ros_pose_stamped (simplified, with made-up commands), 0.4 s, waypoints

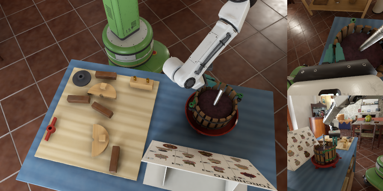R 774 -138 167, 40 65 -65, 85 -52 0, 10. Base. Camera 999 -658 1014, -39 27 -88, 65 76 -5
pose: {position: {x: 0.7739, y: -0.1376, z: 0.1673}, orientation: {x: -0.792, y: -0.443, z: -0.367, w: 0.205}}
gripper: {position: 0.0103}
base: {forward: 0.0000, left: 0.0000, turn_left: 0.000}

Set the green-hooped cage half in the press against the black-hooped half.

pose: {position: {x: 0.7782, y: -0.1405, z: 0.1508}, orientation: {x: -0.792, y: -0.441, z: -0.368, w: 0.206}}
gripper: {position: 0.0001}
